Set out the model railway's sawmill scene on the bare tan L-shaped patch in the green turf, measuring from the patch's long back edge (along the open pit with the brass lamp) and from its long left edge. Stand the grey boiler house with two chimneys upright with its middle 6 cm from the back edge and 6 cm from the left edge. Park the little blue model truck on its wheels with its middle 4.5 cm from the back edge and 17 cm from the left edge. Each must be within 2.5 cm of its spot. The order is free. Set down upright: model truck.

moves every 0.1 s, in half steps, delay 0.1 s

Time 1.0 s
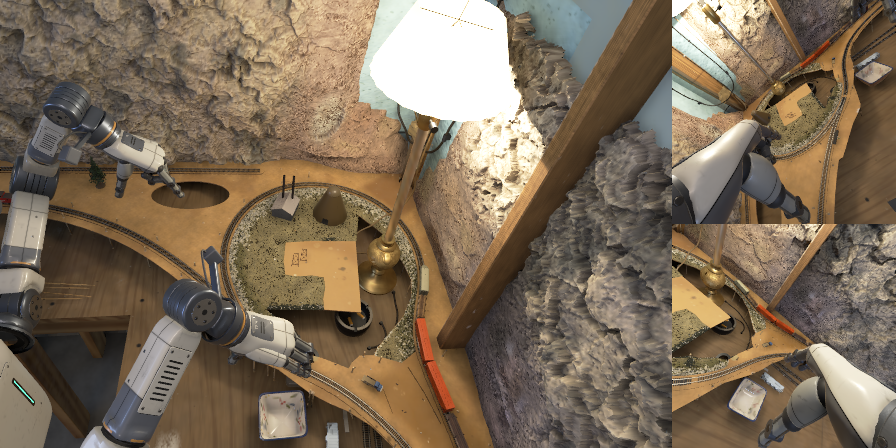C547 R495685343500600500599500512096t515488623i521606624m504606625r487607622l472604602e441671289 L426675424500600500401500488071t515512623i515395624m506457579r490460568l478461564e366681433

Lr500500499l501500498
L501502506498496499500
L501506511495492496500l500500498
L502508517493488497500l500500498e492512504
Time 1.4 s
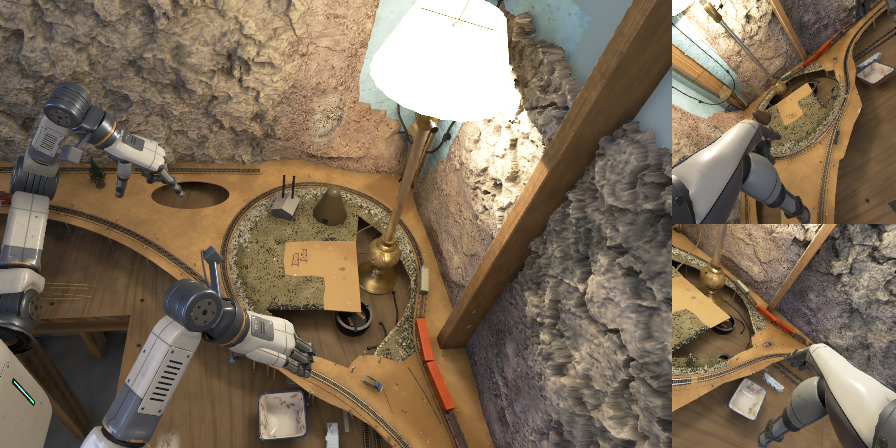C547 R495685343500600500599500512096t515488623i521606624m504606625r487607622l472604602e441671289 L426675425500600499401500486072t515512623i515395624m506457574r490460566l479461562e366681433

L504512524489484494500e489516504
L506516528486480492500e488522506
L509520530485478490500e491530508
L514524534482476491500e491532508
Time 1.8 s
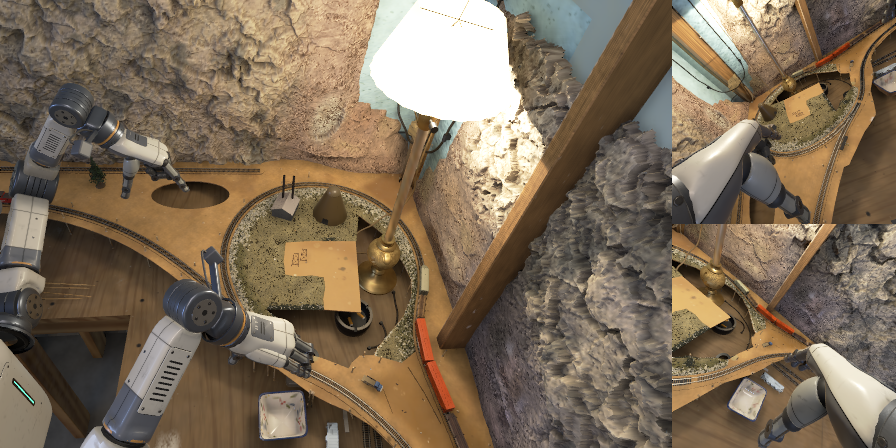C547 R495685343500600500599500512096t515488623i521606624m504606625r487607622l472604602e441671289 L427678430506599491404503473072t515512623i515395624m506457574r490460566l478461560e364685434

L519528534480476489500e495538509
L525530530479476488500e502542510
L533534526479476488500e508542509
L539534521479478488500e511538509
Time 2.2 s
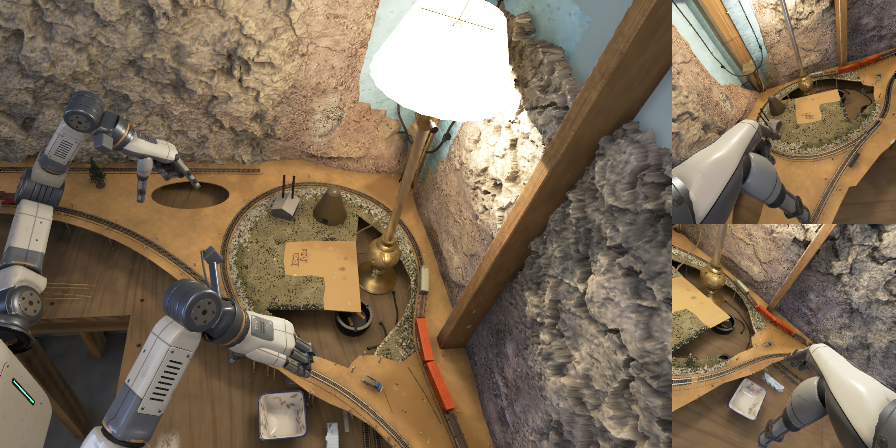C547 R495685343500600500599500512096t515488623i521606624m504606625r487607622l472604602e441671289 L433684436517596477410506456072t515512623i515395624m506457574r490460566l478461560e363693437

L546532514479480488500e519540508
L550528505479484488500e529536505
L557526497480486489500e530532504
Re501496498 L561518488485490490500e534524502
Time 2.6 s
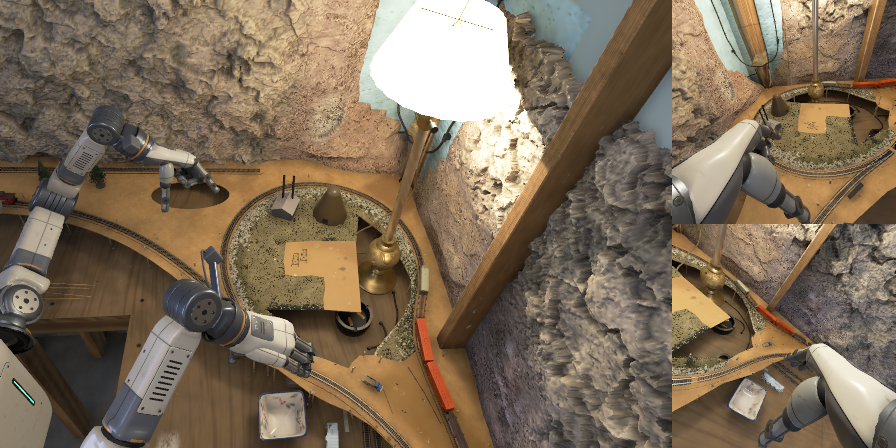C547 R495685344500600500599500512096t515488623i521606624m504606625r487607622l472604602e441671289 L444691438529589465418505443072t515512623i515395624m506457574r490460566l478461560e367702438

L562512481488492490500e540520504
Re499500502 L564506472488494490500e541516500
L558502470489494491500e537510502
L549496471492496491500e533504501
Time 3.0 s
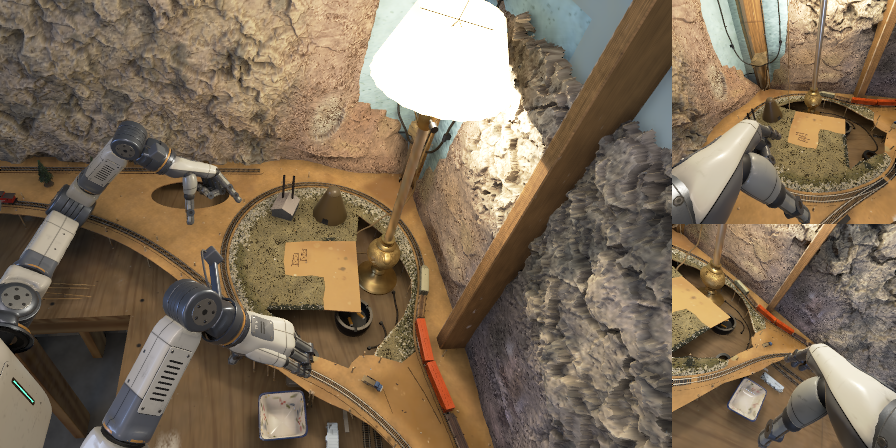C547 R495685343500600500599500512096t515488623i521606624m504606625r487607622l472604602e441670289 L457693433537583459422504438072t515512623i515395624m506457574r490460566l478461560e375706438

L544494471496498492500e528500500
L537494473498498493500e524498499
L529494477e521498499
L519496482498500496500e514498498
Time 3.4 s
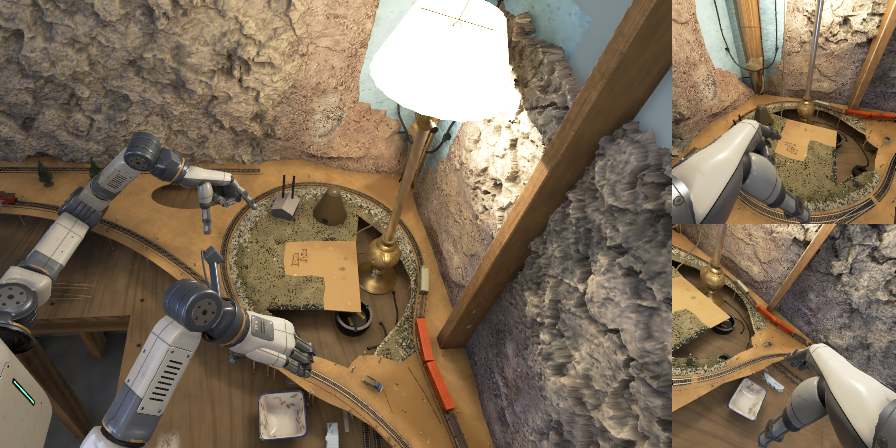C547 R495685343500600500599500512096t515488623i521606624m504606625r487607622l472604602e441670289 L466692427542580457423506436072t515512623i515395624m506457574r490460566l478461560e382707438

L512496489e506498499
L507498495
hold
hold
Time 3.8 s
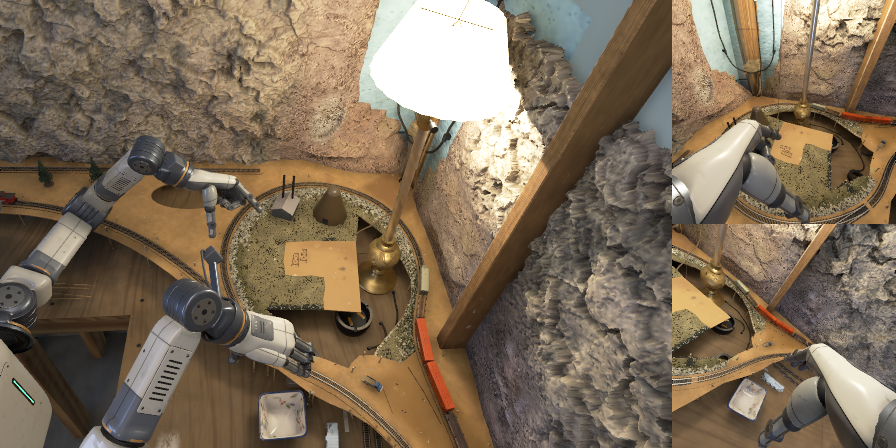C547 R495685343500600500599500512096t515488623i521606624m504606625r487607622l472604602e441670289 L469691425543579456423507436072t515512623i515395624m506457574r490460566l478461560e384706437

hold
R494500485 L509504492t500492501i500513501
R488500464 L521510481498500499500t500488501i500517501
R482500439 L535518469498498499500t500488501i500515501
R478500423 L545524460498498499500t500487500i500513500
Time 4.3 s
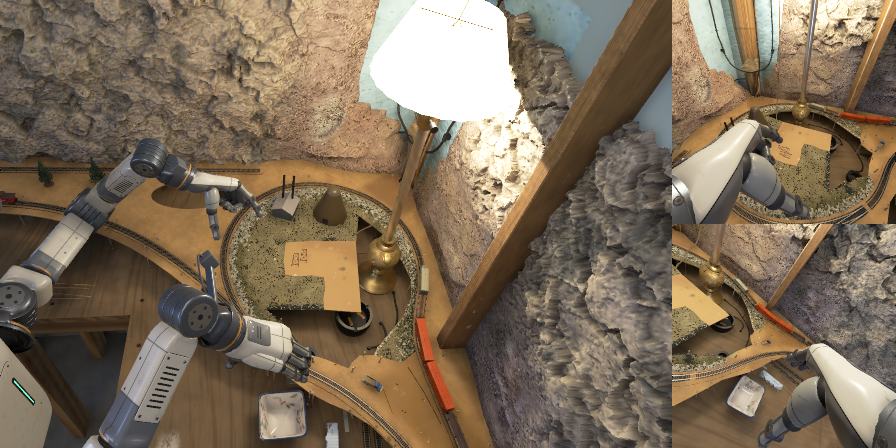C547 R494685340500600500599500512096t515488623i521606624m504606625r487607622l472604602e442671284 L471692423544578456423507436059t515505624i515406625m506457574r490460566l478461560e386707437

R472500413 L556528453497498497500t500487500i500514500
R470500409 L564530446497496497500t500487500i500512500
R472500408e479504411 L565530445497496497500t500488500i500512500
R472500408 L565530445497498497500t500489500i500504500
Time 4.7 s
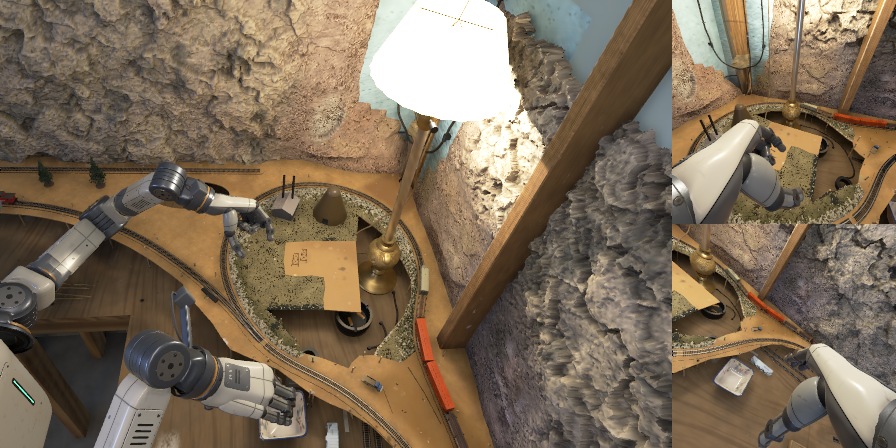C547 R488685322501600501599499512096t515488623i521606624m504606625r487607622l472604602e442673265 L483698413545577455425506434036t515490624i515422625m506457574r490460566l478461560e395710434

R469498408e467506417 L565532445497498497500t500490500i500504500
R469500408e462506420 L566532443497496497500t500499500i500504500l501500499
R472500411e461510427 L566532443497496497500t501486497i502520496m500500498r500500498l501500498
R474500417 L564530443497496497500t500496499i500504499m500499500r500500499l500500499
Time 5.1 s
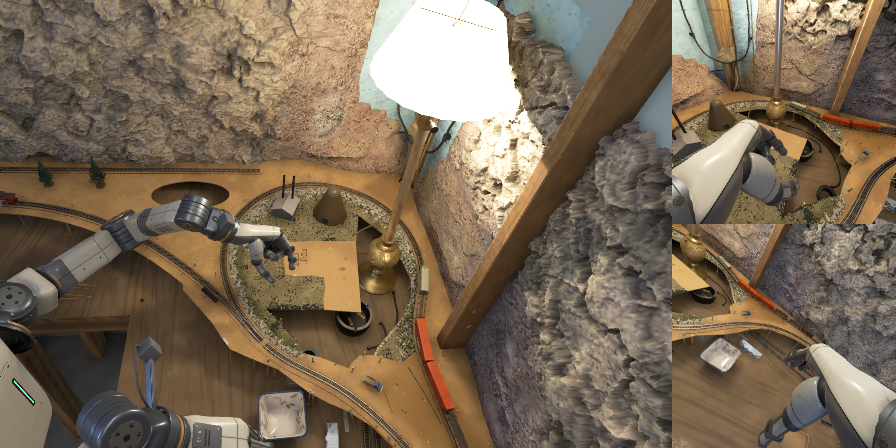C547 R481685302501600501599499512096t515488623i521606624m504606625r487607622l472604602e435674246 L497704401548575455426506433021t515479624i516428625m506457574r490460566l478461560e407714428

R479498437 L565532445497496497500t501478495i502517495m500500498r500500498l500500498
R486500457 L565532445497496497500t499504501i498490502m500500502r500500501l500500501
R494500479 L565532445497498497500m500500501
R498500493 L564530446497498497500
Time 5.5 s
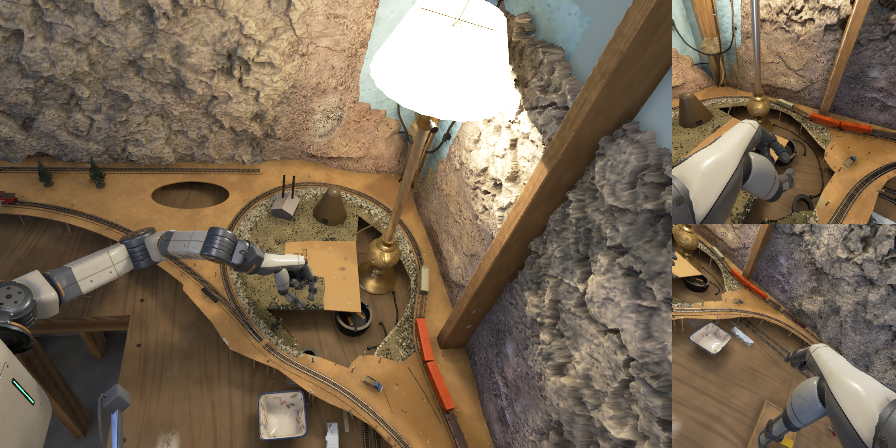C547 R477685288500600501599500512096t515488623i521606624m504606625r487607622l472604602e428678236 L512711389550574454428505431001t516465622i517442623m506456573r490460565l478461558e419716419

L559528452497496497500t500505501
L551524456e531500458
L538516466498498499500e524496468
L526512477498498499500e515496479
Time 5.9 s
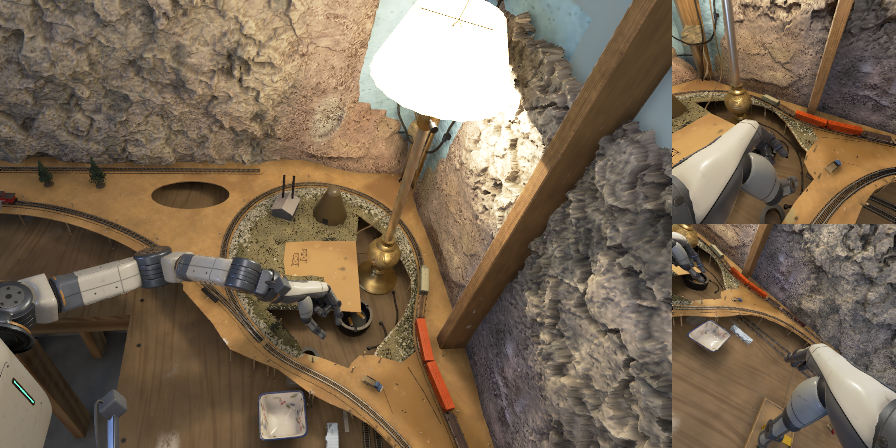C547 R476685287500600500599500512096t515488623i521606624m504606625r487607622l472604602e428678235 L524717378551572453429505429018t515476624i515430625m506456574r490460566l479461560e427717408

L513508490e506500489
hold
hold
hold
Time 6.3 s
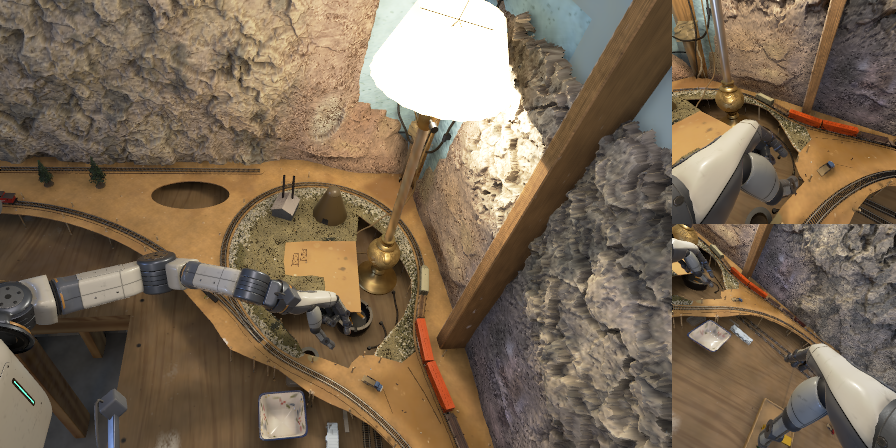C547 R476685287500600500599500512096t515488623i521606624m504606625r487607622l472604602e428678236 L528719375552571453430504429018t515476624i515430625m506456574r490460566l479461560e430717405

L508500493
L520502485498500499500
L535504472
L549506462
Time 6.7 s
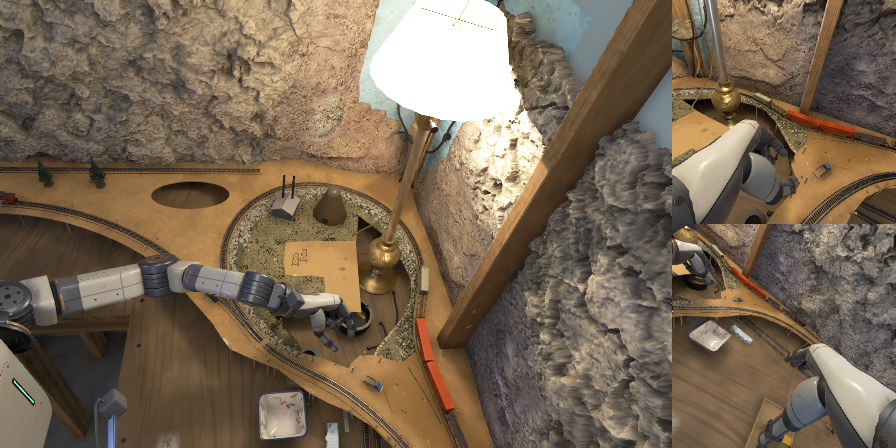C547 R476685287500600500599500512096t515488623i521606624m504606625r487607622l472604602e428678236 L531719373552571453430504429018t515476624i515430625m506456574r490460566l479461560e431717403

L559508452500500497500
L566510447
L559520452
L547528461
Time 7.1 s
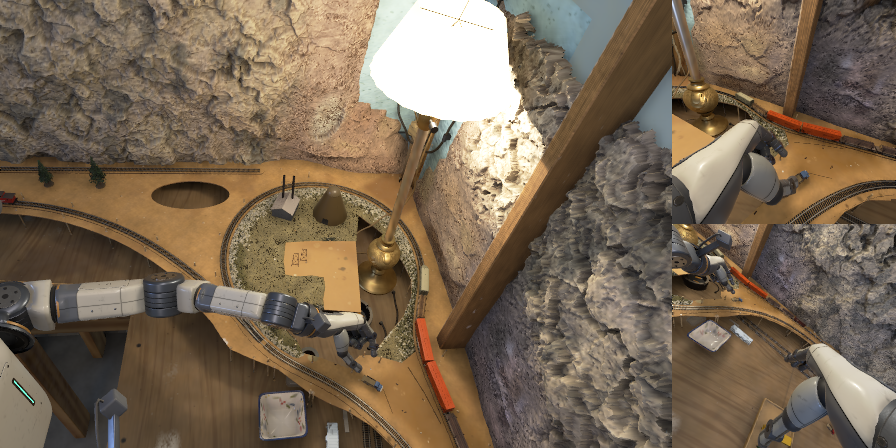C547 R476685287500600500599500512096t515488623i521606624m504606625r487607622l472604602e428678236 L544721362553570452430504429018t515476624i515430625m506456574r490460566l479461560e437712388

L530528475
L516520487
L508510496
hold
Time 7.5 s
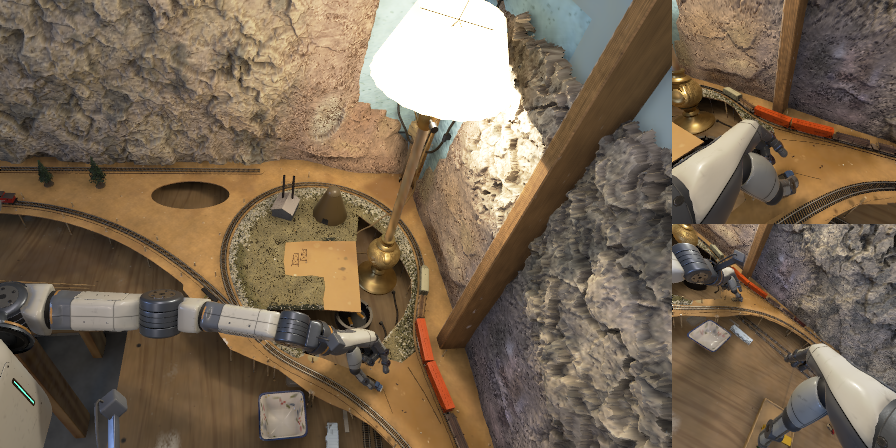C547 R476685287500600500599500512096t515488623i521606624m504606625r487607622l472604602e428678236 L550726357553570452430504429018t515476624i515430625m506456574r490460566l479461560e440707374

hold
hold
L499502502
L499506502
L498510499
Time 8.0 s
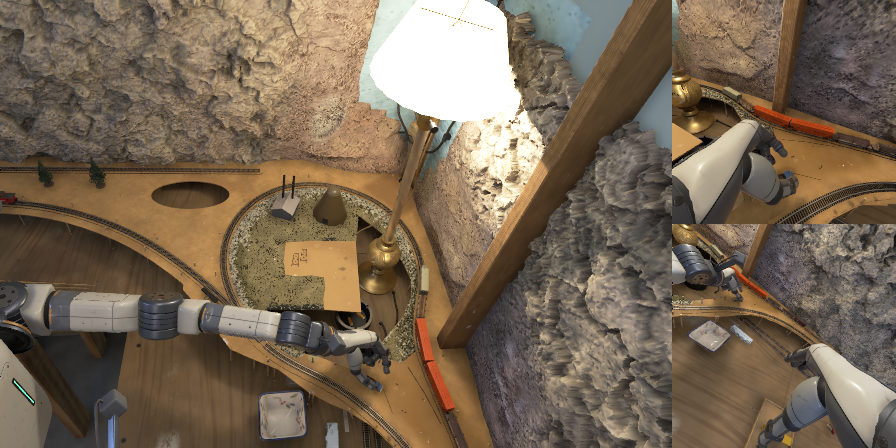C547 R476685287500600500599500512096t515488623i521606624m504606625r487607622l472604602e428678236 L550727357553570452430505429018t515476624i515430625m506456574r490460566l479461560e440706373

L498510499
L500510500
L500510500
L500512500
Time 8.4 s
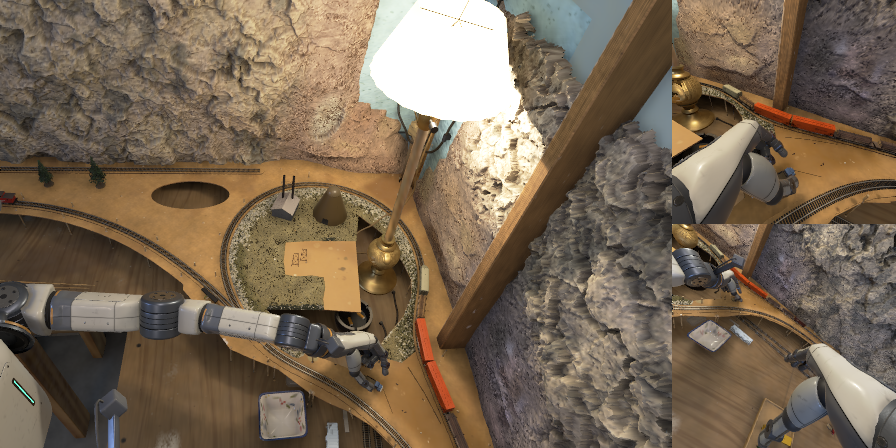C547 R476685287500600500599500512096t515488623i521606624m504606625r487607622l472604602e428678236 L550729357553570452430505429018t515476624i515430625m506456574r490460566l479461560e440708374

L500512500
L500512500
L500512500
L500512500
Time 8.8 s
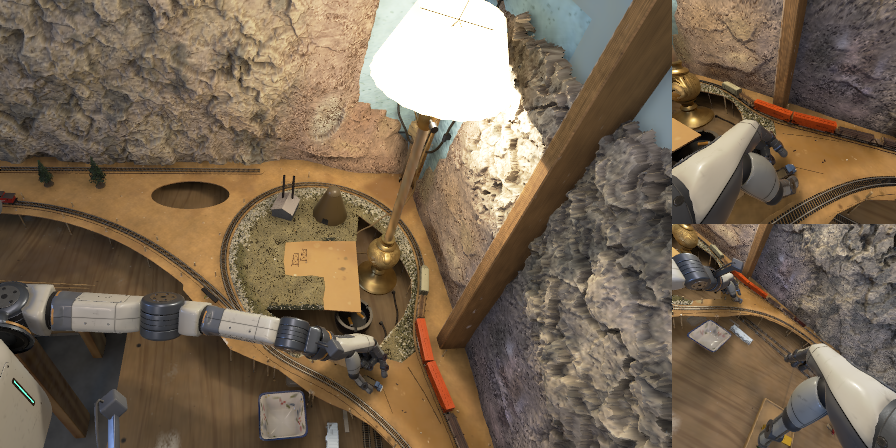C547 R476685287500600500599500512096t515488623i521606624m504606625r487607622l472604602e428678236 L550731357553570452430505429018t515476624i515430625m506456574r490460566l479461560e440710374

L500510500
L500510500
L500514500
L500500500
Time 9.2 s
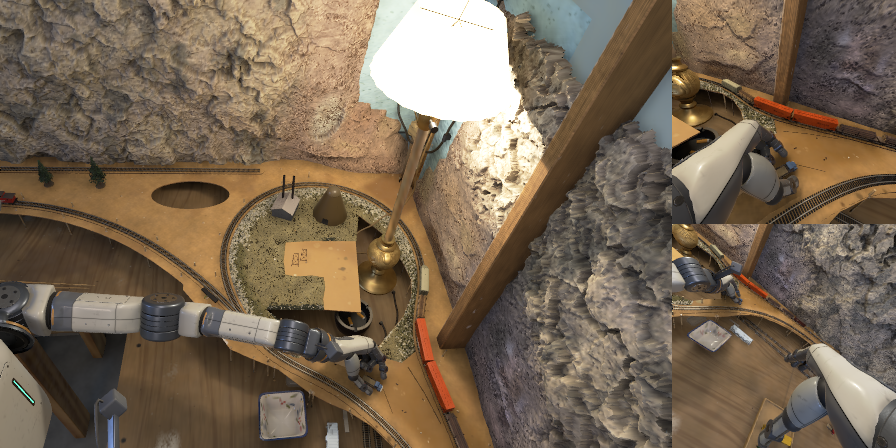C547 R476685287500600500599500512096t515488623i521606624m504606625r487607622l472604602e428678236 L550733357553570452430505429018t516476624i515430625m506456574r490460566l479461560e440711375

L502498501
Lt498501500
hold
hold
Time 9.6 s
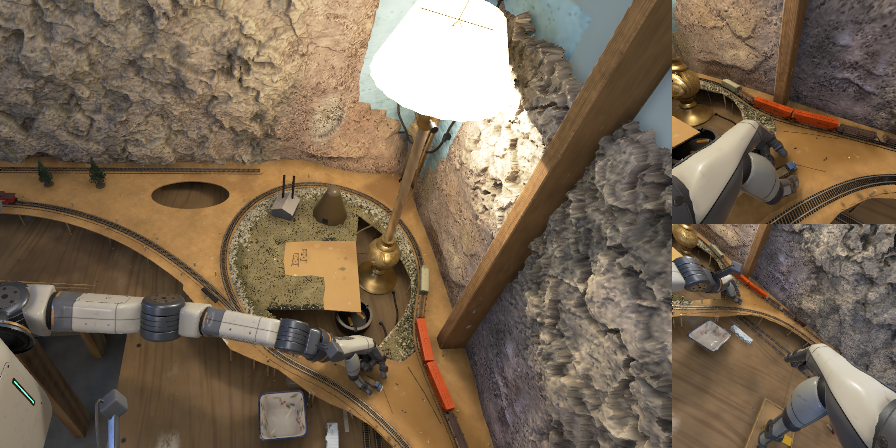C547 R476685287500600500599500512096t515488623i521606624m504606625r487607622l472604602e428678236 L550733357553570452430505429018t516476624i515430625m506456574r490460566l479461560e440710374

hold
L501500498498500499500t499496500i500505500
L503500500t500496500
L503500500i500505500
Lt500496500i500505500
Li501505500
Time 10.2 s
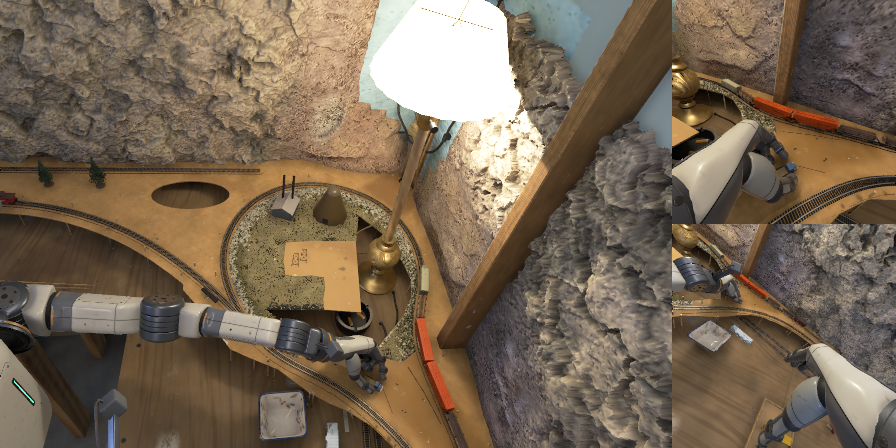C547 R476685287500600500599500512096t515488623i521606624m504606625r487607622l472604602e428678236 L550733357553569452430504429012t515473624i515435625m506456574r490460566l479461560e440710374

Lt500497500i501505500
Lt500497500i501505500
Lt500496500i500505500
Li500505500
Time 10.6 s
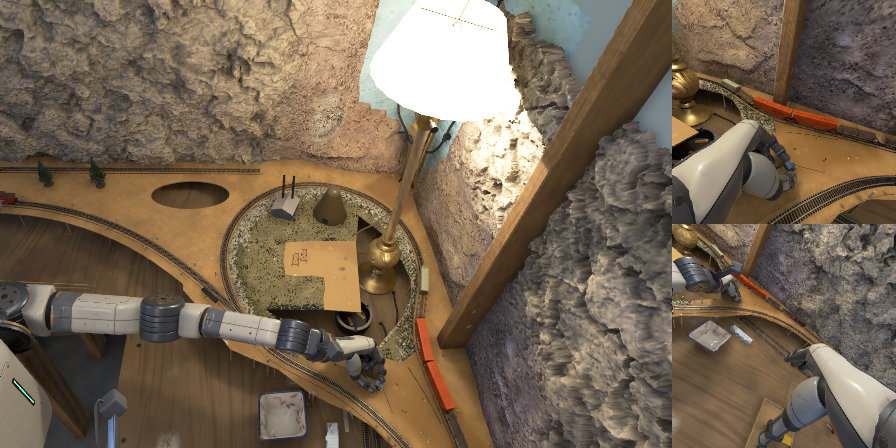C547 R476685287500600500599500512096t515488623i521606624m504606625r487607622l472604602e428678236 L550733357553569452430504429006t515470624i516440626m506456574r490460566l479461560e440710374

Lt499496500i500506500
Lt500499500i500502499
Lt500495499i501506498m500500499r500500499l500500499
Lt501490497i502509496m500500497r500500497l501500497
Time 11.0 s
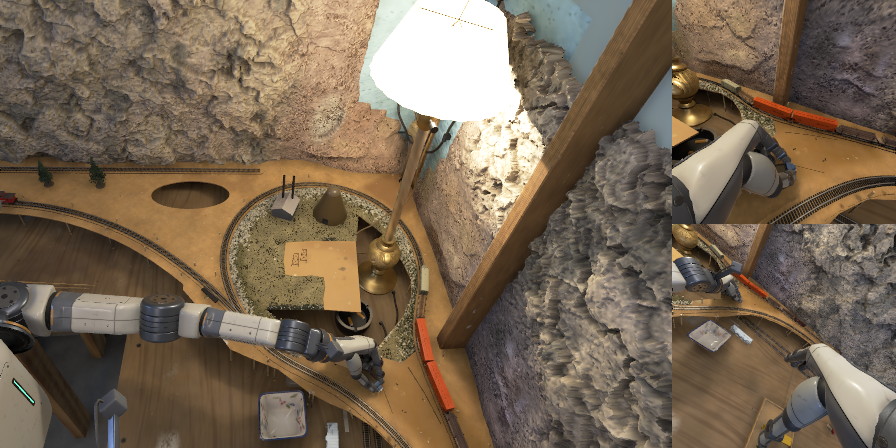C547 R476685287500600500599500512096t515488623i521606624m504606625r487607622l472604602e428678236 L550733357553569452430504429002t515468625i516444626m506456574r490460566l479461560e440710374

Lt501488496i502511496
Lm500500497r500500497
Lt501488497i501512496m500500497r500500497l501499497
L500498500i502512496m500500497
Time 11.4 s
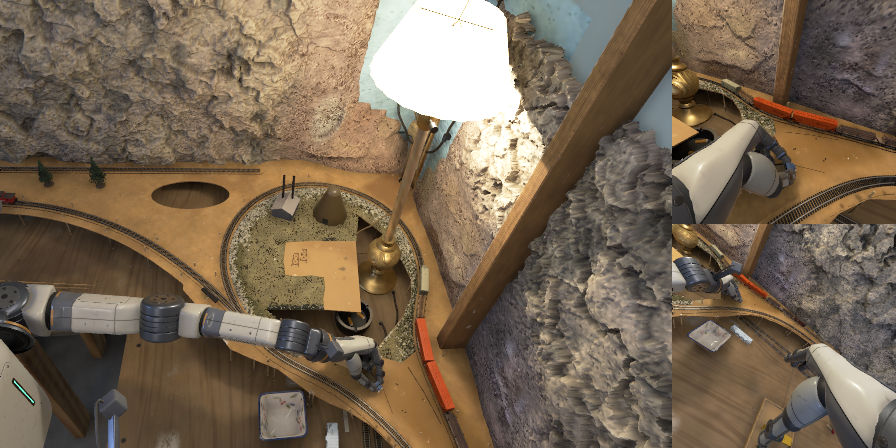C547 R476685287500600500599500512096t515488623i521606624m504606625r487607622l472604602e428678236 L550733357553569452430504429001t515466624i516445625m506456571r490460563l479461557e440710374

L499488502m500500497r500500497
L496474505m500500497r500499497l500500498
L494452511
L490442522500498500500t502489496m500500497r500499497l500500498
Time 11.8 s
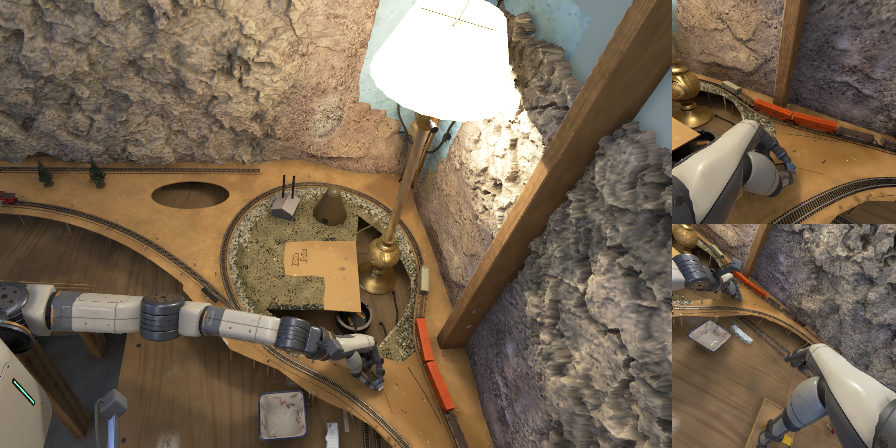C547 R476685287500600500599500512096t515488623i521606624m504606625r487607622l472604602e428678236 L550730357553569452430504429001t515466624i517445626m506456568r490460560l479460554e440709375

L481454546500490500500
L475476572499480502500m500500497r500499498l500499498
L474492590499476502500
L473496594500476500500
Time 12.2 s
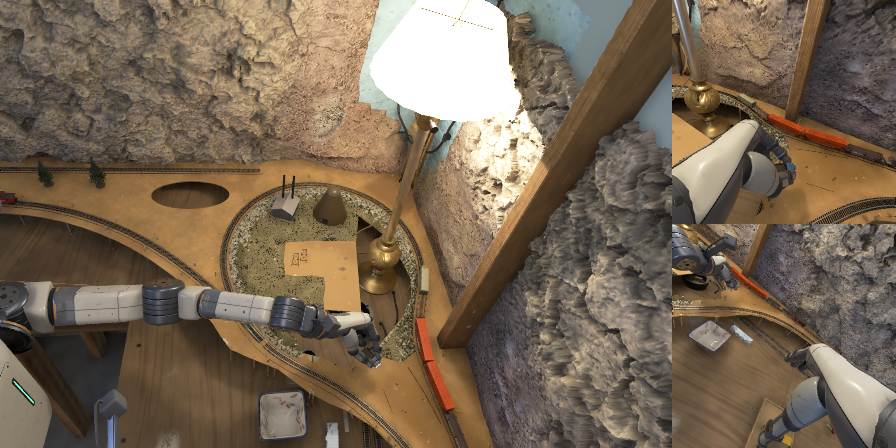C547 R476685287500600501599500512096t515488623i521606624m504606625r487607622l472604602e428678236 L546721367557570456436504424001t515466624i517445626m506456565r490459557l479460552e439709384

L473500594500476500500t502488497i501511496m500499499r499499499l500499499
L473500594500474500500e479508552
L472502595500474500500
L473500594500474500500
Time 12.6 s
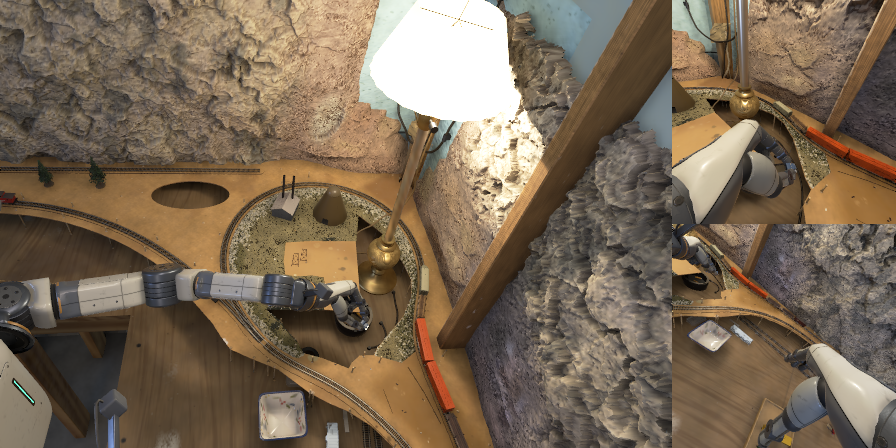C547 R476685287500600501599500512096t515488623i521606624m504606625r487607622l472604602e428678236 L540720388564570468451504413001t515466624i516445626m506455563r490458556l478458551e435713396

L477506586500474500500
L479514573500476500500
L486536556500484500500
L491550534
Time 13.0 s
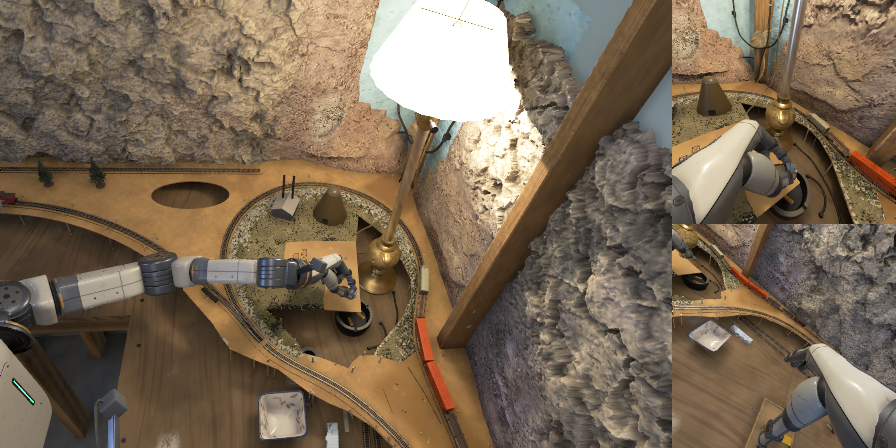C547 R476685287500600500599500512096t515488623i521606624m504606625r487607622l472604602e428678235 L535722408569569480469504405001t515466624i516445626m506455563r489458556l478458551e431715404

L495546516
L499528504
L500514500
hold
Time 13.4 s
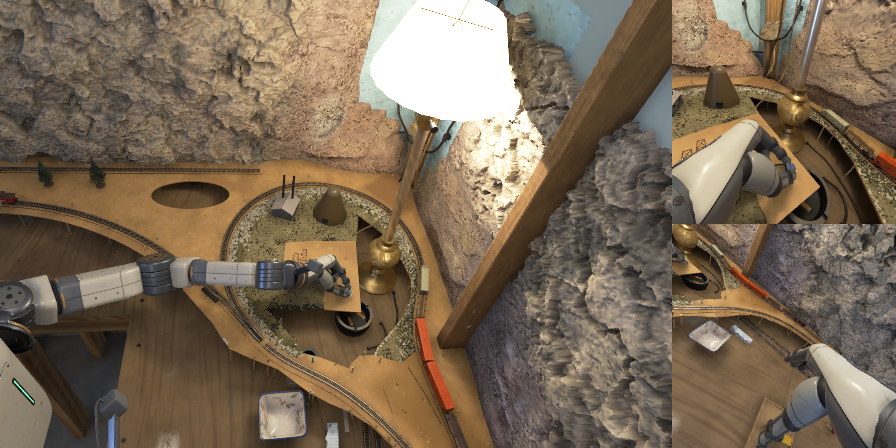C547 R476685287500600500599500512096t515488623i521606624m504606625r487607622l472604602e428678235 L534730413570569482472504404001t515466624i516445626m506455563r489458556l478458551e428720406

hold
hold
L501502498502500501500
L501506498
L500508500
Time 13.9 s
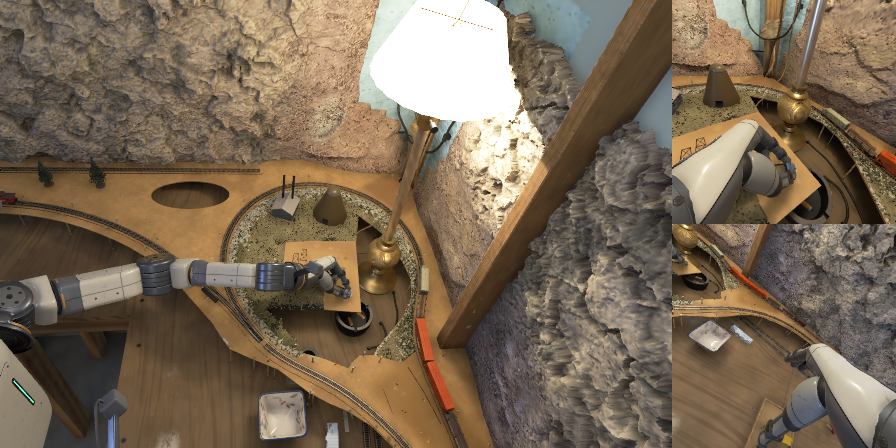C547 R476685287500600500599500512096t515488623i521606624m504606625r487607622l472604602e428678236 L534731412570570482472504404001t515466624i516445626m506455563r489458556l478458551e428720406

L500508500t502491497i501508497r500499500
Lt501497499i501503499r500499500
Lt500501500i500499500r500501500
Lt500503500i500497500r500501500
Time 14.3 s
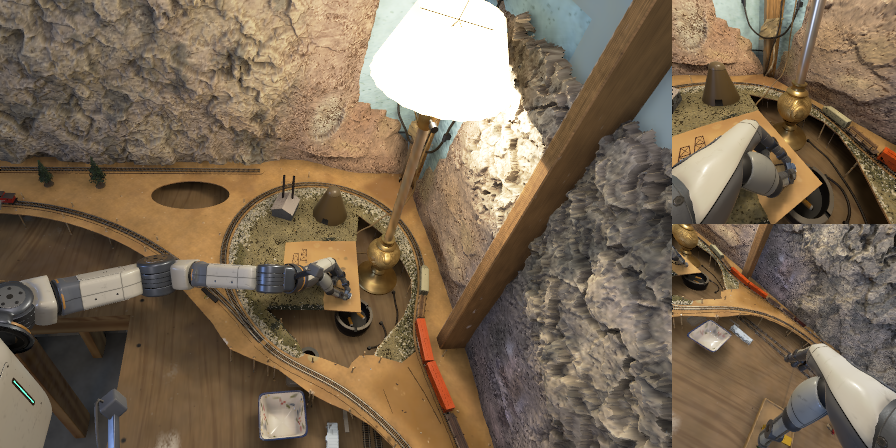C547 R476685287500600500599500512096t515488623i521606624m504606625r487607622l472604602e428678236 L534732412570570483471505404002t515466624i516444626m506455563r490457556l478458551e428721406

Lt500505500i499495500
Lt500510500i499487499m500502503r500501504l500501503
Lt500507500i499489500m500501503
Lt500503500i499493500m500501508r500501507l501502506
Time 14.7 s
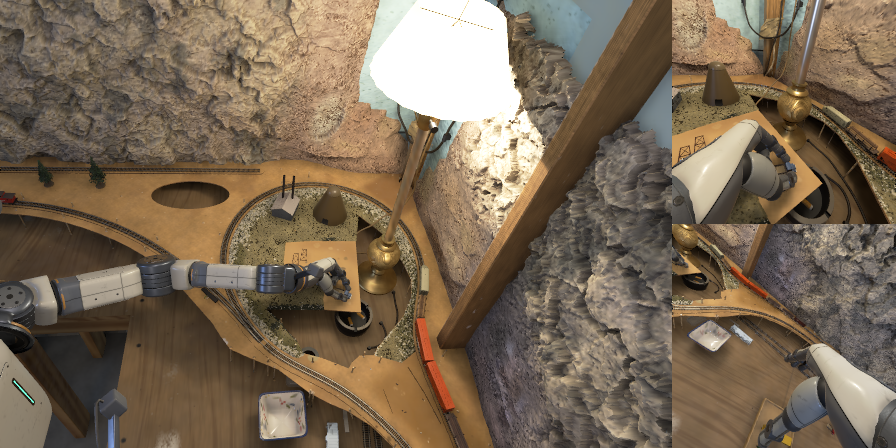C547 R476685287500600500599500512096t515488623i521606624m504606625r487607622l472604602e428678236 L534733412569570483471505404010t515472624i516439626m506455563r490458557l478459551e428721406

Lt500499500m500500505l501501503
Lm500500504r500500504
Lm500500502l500500502
Lm500500502r500500502
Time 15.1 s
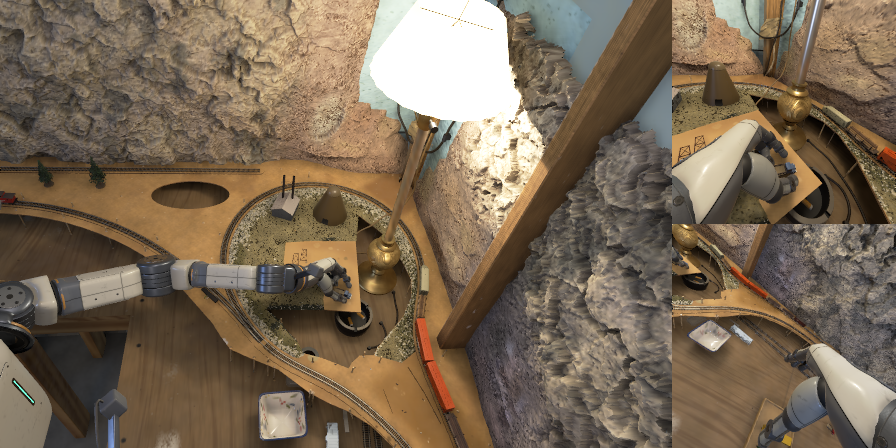C547 R476685287500600500599500512096t515488623i521606624m504606625r487607622l472604602e428678235 L534732412569570483471505404015t515474624i515431626m506457570r490459564l478460557e428721406

Lm500500502r500500502
Lm500500502l500500502
Lm500500502
L500498500m500500502l501500501
L499488502
L497472503e499482507
L490450510
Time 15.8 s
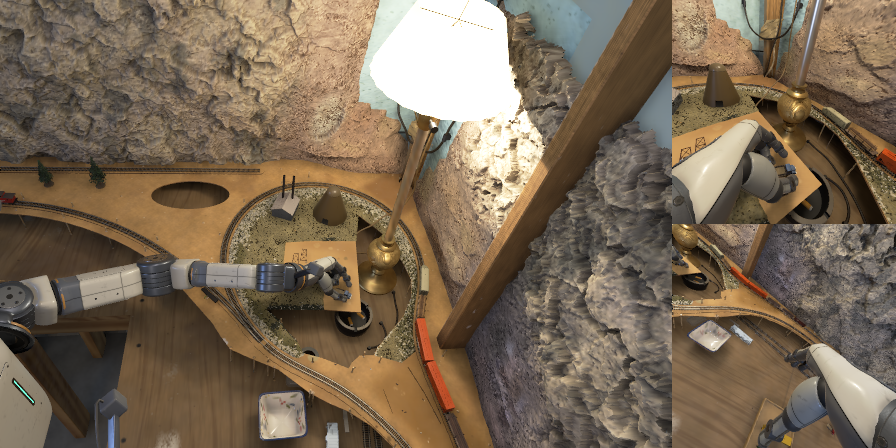C547 R476685287500600500599500512096t515488623i521606624m504606625r487607622l472604602e428678236 L534731413569570483471505404015t515474624i515431626m507457573r490459566l479460559e428720406

L475436521
L451446545500498500500
L428468567
L420482577
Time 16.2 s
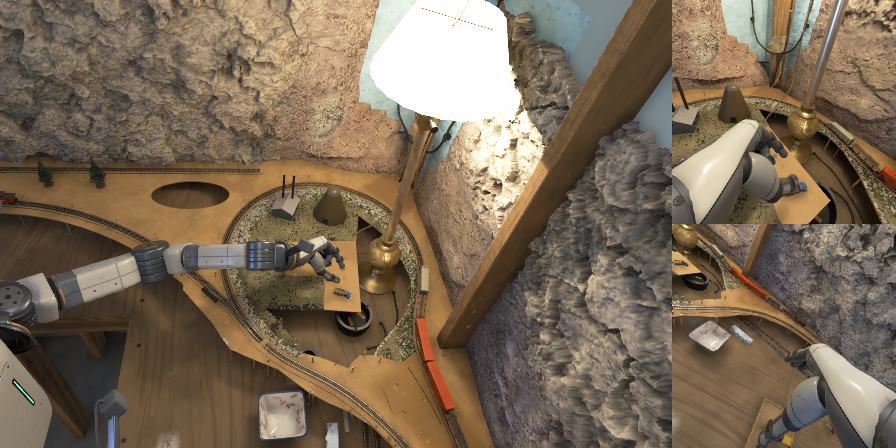C547 R476685287500600501599500512096t515488623i521606624m504606625r487607622l472604602e428678236 L526719420570570483472505404015t515474624i515431626m507457574r490459566l479460559e425716412

L418482576500500503500
L417482577e425490561
L417482577
L419484578
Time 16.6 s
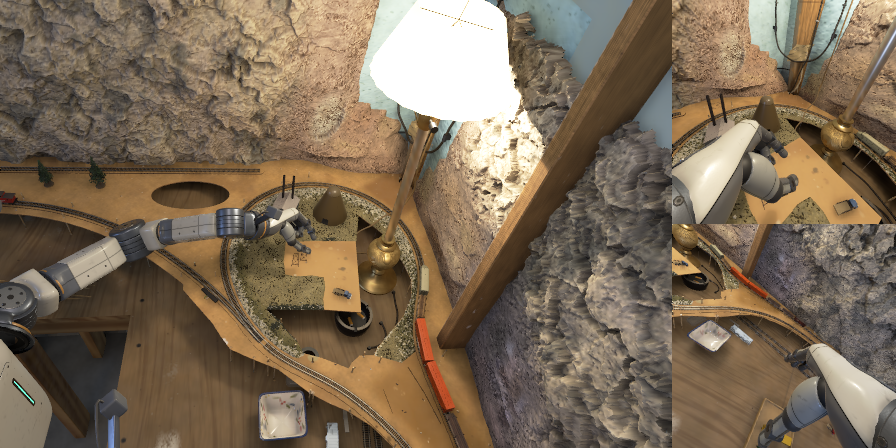C547 R476685287500600501599500512096t515488623i521606624m504606625r487607622l472604602e428678236 L508715436569570484473505404015t515474624i515431626m507457574r490459566l479460559e410717426

L421488582500498503500
L427494587
L432498591
L439506595
